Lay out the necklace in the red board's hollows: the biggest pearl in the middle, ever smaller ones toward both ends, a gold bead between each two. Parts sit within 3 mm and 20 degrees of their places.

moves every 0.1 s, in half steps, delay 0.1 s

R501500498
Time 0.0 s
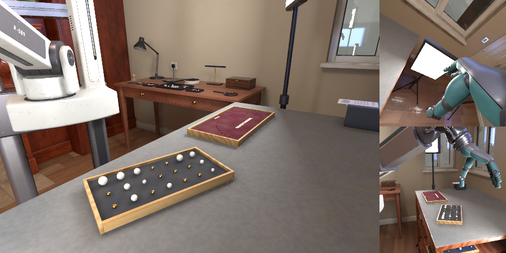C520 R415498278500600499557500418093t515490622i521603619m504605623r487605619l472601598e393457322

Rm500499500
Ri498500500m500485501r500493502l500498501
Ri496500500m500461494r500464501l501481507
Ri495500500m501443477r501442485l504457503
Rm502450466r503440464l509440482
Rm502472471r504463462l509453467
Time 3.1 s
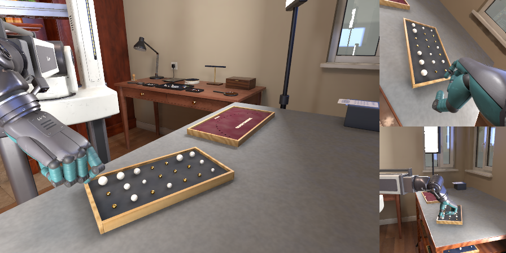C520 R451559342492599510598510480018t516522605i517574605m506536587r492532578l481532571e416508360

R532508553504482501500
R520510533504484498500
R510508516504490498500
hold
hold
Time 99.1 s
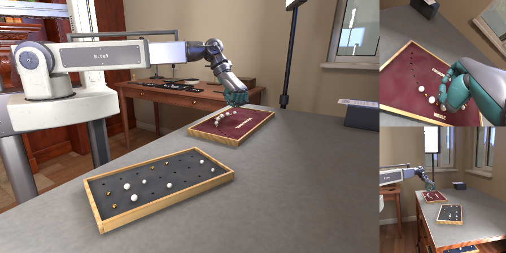C520 R545560460496600503572505430000t517538604i519555603m507534578r492530571l483531563e499509469

R526522548500488500500
R516530528500490500500
R507532511503494500500
R502526501
R500518497
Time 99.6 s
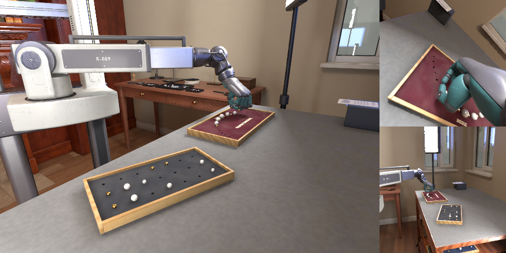C520 R550567470496600503577505436000t517538604i519555603m507534578r492530571l483531563e504514478

R500512497
R500506497
hold
hold
R500500497t500501500
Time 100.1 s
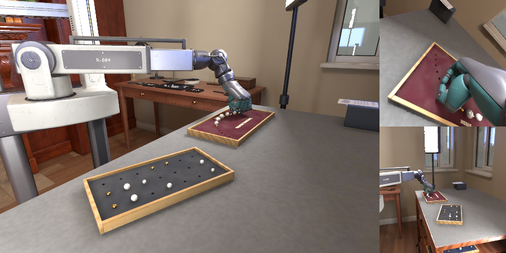C520 R550569470496600504577506436000t517538604i519555603m507534578r492530571l483531563e504517477

Ri500499500
R498500496t500499500i500501500r499500500
Rr500500501
Rt500499500r501500500
Rt500498500i500502501r500500499
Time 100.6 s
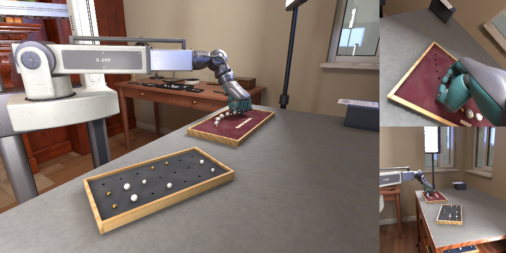C520 R550569470496600504577506436000t517537604i520555603m507534578r492530572l483531563e504517477

Rr500500499
R500488497t500495501i499506501m500501502r499500501l500500502
R500476497t500493501i498508502m500501503r499501503l500500504
R494462485500504500500t500491501i498510501m500501503l499501506
R485456468498510499500i499507501m500501503r500501503
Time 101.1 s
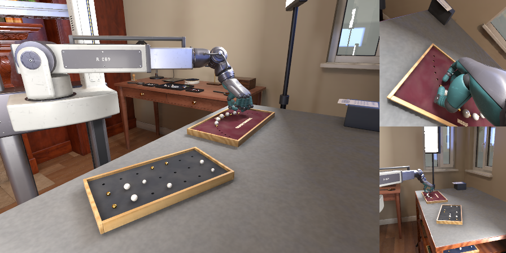C520 R550566469496600504577505436003t517531605i518563605m507535580r491530574l483531566e504515477

R473462441498514499500t500498499m500501503r500501503
R461478416500516500500m500501503l500501502
R454488403500516500500m499501503
R452496399497516500500l500500501
R451498401497516500500m500501502
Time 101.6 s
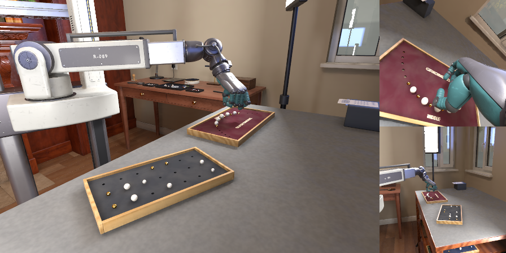C520 R541559451497600504568505427010t517527604i518568605m506536585r491532578l482532570e497509466

R452500402497516500500l501500501
R450500402500516500500
R450500402500516500500m500500501
R450500402497516500500
R450500402497516500500
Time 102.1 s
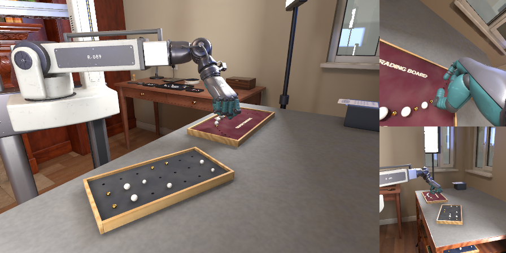C520 R529559425498600504557504418010t517527604i518568605m507537587r491532578l482532570e487509447

R447500402497518500500
R447500402497518500500
R446500404497516500500
R444500403497516500500
R443500404497516500500
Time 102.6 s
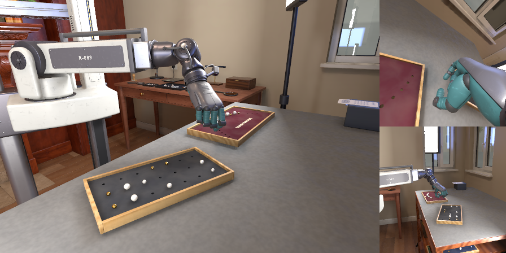C520 R515559400499600502544503410010t517527604i518568605m507536587r491532578l482532570e477509430

R444500406499516502500
R443500404500516500500
R443500404498516499500
R442500406497516500500
R442500406497518500500
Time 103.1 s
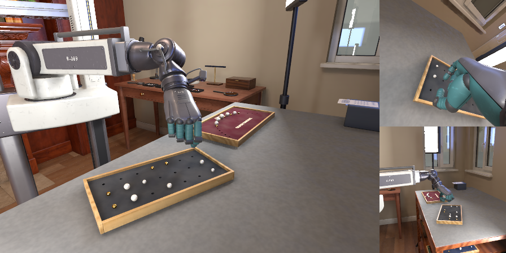C520 R500560376500600502530502405010t517527604i518568605m507536587r491532578l482532570e467509412

R442500406497518500500
R439500406497516500500
R437502405497516500500
R438504408497516500500
R446510420497516500500
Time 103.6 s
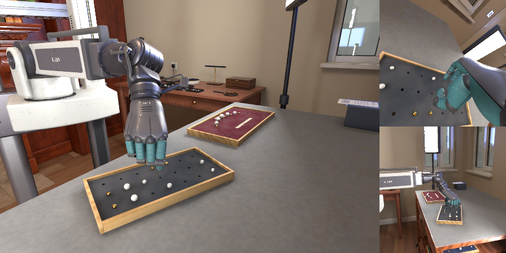C520 R484560351500600501516501401010t517527604i518568605m507536587r491532578l482532570e457510394

R455516434497514500500
R471520457499512502500
R484522475499510502500
R495516491
hold
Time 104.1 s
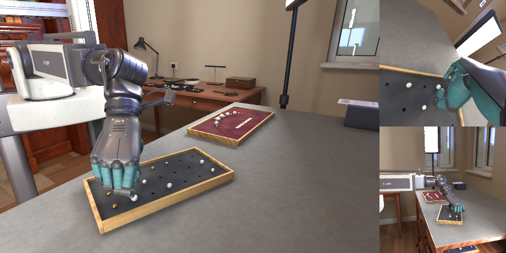C520 R475564339500600500505500400010t517527604i518568605m507536587r491532578l482532570e452513383

R501500498500502500500
hold
R500500497
R498502499t500501500i500499500
R498512499t500505500i500495499
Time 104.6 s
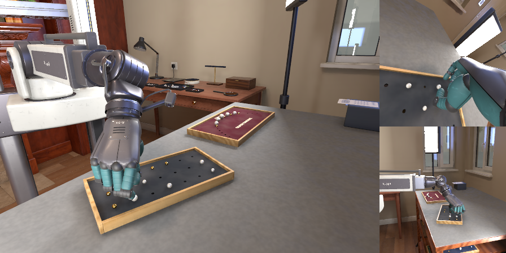C520 R475565339500600500504500400010t517527604i518568605m507536587r491532578l482532570e453514383

R500522497
R500526497i501495499
R498522499t500502500i501496499
R498514499i501496499
Rt500502500i500496499
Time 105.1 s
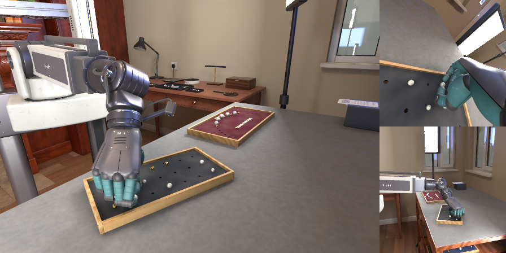C520 R475570339500600500504500400002t517532604i519561604m507536587r491532578l482532570e453518383

R500504497t500503500i500496500
Rt500504500i500496500
Rt500501500i500500501
Rt500501499i500499499m500499498r500499497l501500499
Rm500498496r500499496l501499497
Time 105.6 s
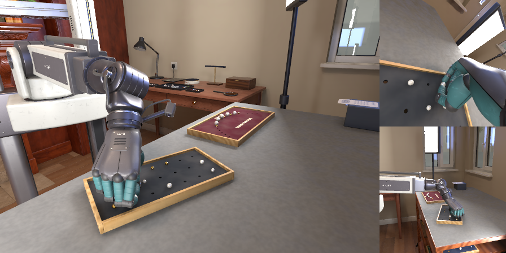C520 R475570339500600500504500400000t517534604i519558603m507536587r491532578l482532570e453518383

Rt501503499i501497499m500498496r500499496l501499496
R500498497m500498496r500499496l501499497
R501492498m500499496r500499496l501500497
R501486498
R498482499t500501499m500500497r500499496l501500498
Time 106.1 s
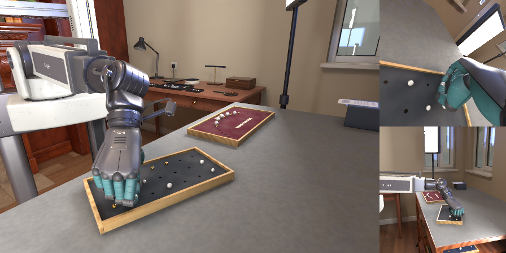C520 R476569339500600500504500400000t518536604i520558604m507534581r492530573l483531565e453518383

R498482499
R498484499
R500492497
R500498497
hold
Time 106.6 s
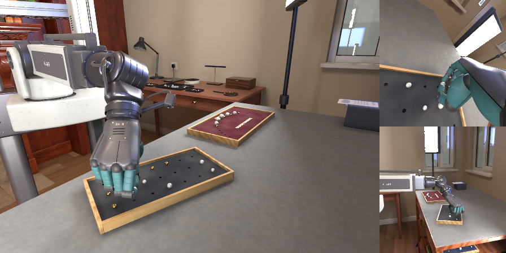C520 R475565339500600500504500400000t518536604i520558604m507534578r492529571l483531563e452515383

hold
R506486505500492500500
R516474515502484501500
R534472534503480500500
R551480552503478500500
R563488569502476501500
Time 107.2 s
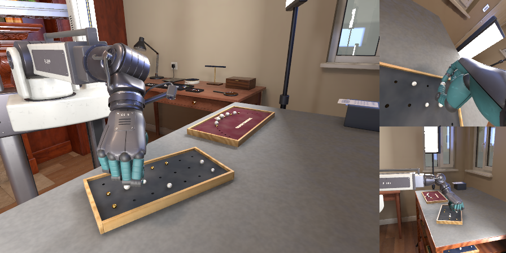C520 R479561343499600501513501401000t518536604i520558604m507534578r492529571l483531563e454511386

R568494579503474502500
R569498584504472501500
R564500583504472501500
R560502585504474501500
R558502588504474501500
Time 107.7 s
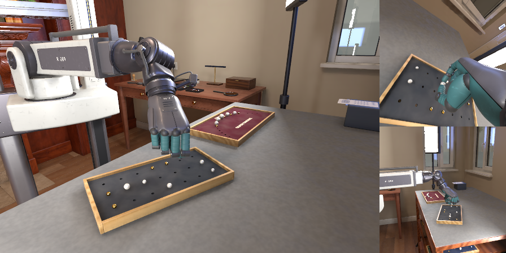C520 R496559364497600502536503407000t518536604i520558604m507534578r492529571l483531563e463509400

R555500592506474499500
R552500592506474499500
R550500595504472501500
R547502595504472501500
R543500597504474501500
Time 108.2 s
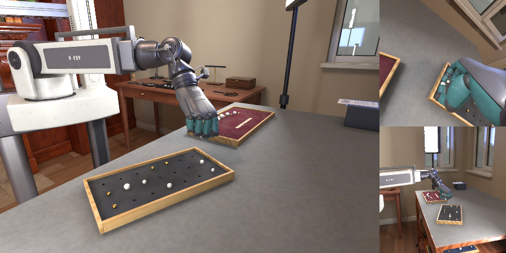C520 R510559388495600503557506418000t518536604i520558604m507534578r492529571l483531563e471509416

R540500598504474501500
R538502601504474501500
R535504601506474499500
R528508593506474499500
R521514580504476501500
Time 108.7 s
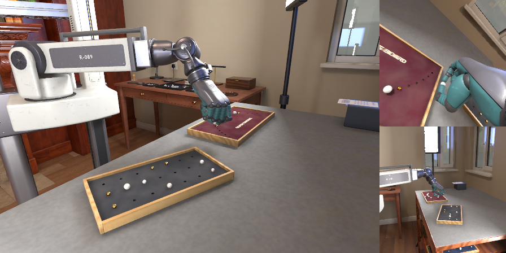C520 R521560415493600504574508434000t518536604i520558604m507534578r492529571l483531563e477508433

R515524555504478501500
R510530533504482501500
R503530512503490500500
R500526503
R500520497
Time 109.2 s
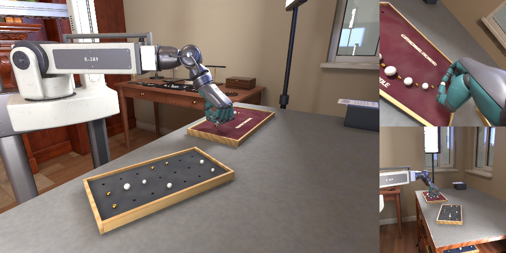C520 R524566429491599505585510448000t518536604i520558604m507534578r492529571l483531563e479513441

R500512497
hold
R500502497
hold
hold
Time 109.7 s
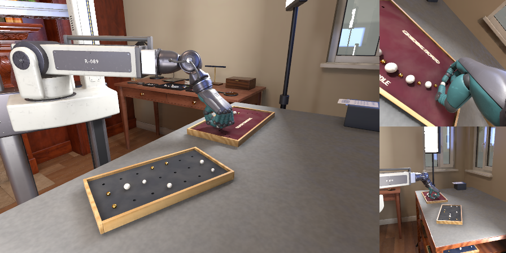C520 R524569429491599505585510448000t518536604i520558604m507534578r492529571l483531563e479515441

R498500496i500497498
Rt499500500i500499500r500500499
R498500496t500499500i500501500r500500501l500500501
Rr499500500l499500500
Rt500499500i500501500r500500499l501500500
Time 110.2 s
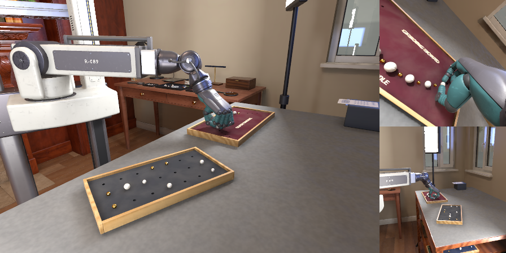C520 R524569429491599505585510448000t518535604i519559604m507534578r492529571l483531563e478516440

R500500497t500499500i500501500r500500499l501500500
Rt500498500l501500500
R500490497t500495501i499504501m500500501r500500501
R498478496t500493500i499508501m500501504r500501503l500500502
R495464483499508502500i499507501m500502506l500501506
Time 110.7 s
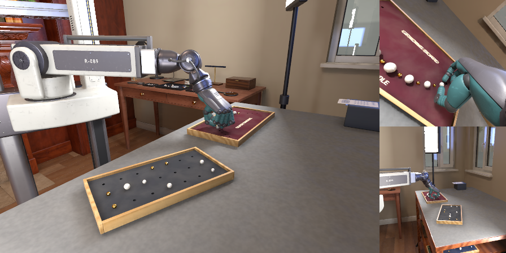C520 R524568429491599505585510448002t518531605i519562605m507534579r492529571l483531563e478515440

R490458467499518502500i499504500m500502506r500501503
R482464442497526500500r499501503l500502505
R470476418496530502500m500501502r499501503l500501502
R462488406496532502500m500500502l500501502
R460496405496532502500r500500501l500501502
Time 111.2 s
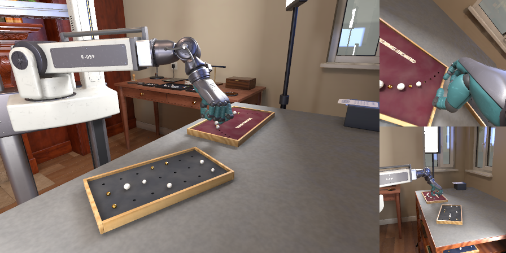C520 R519560415491600505573510432010t518527604i518568605m507536586r491531577l482532569e477508435

R459500407496532502500
R455500409495532503500
R449500409495532503500
R448500411493532502500
R445502411493532502500
